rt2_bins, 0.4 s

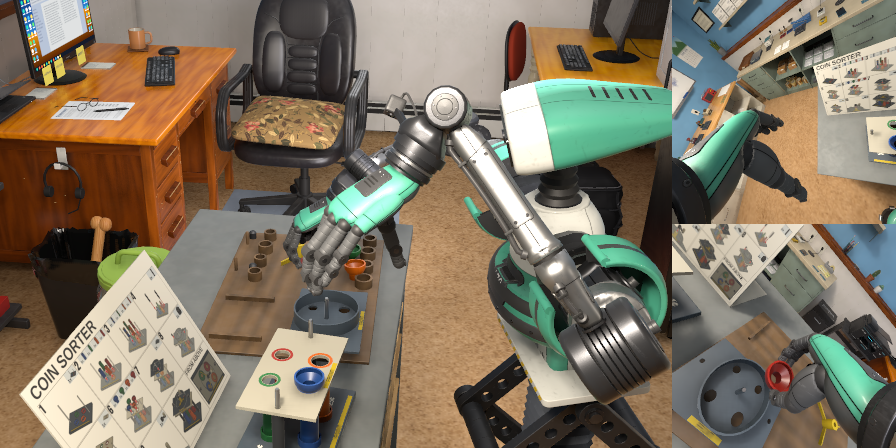R 427 -276 152, 0 0 -100, 100 0 0, 43, tips 15 17 124, 23 75 126, 6 74 125, -10 42 57, -22 42 51. L 424 330 481, 0 -1 -100, -96 -26 0, 96, tips 15 12 123, 21 -106 124, 4 -106 125, -13 -107 122, -28 -104 102. Base. Camera 548 1185 977, -10 -89 -45, -99 11 1

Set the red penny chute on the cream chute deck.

0 145 196 154 129 129 158 181 128 128 128 128 128 128 128 128 128 127 129 127 128 128 128 128 128 128 128 128 128 0 128 128 128 128 128 128 128 128 128 128 128 128 128 128 128 128 128 128
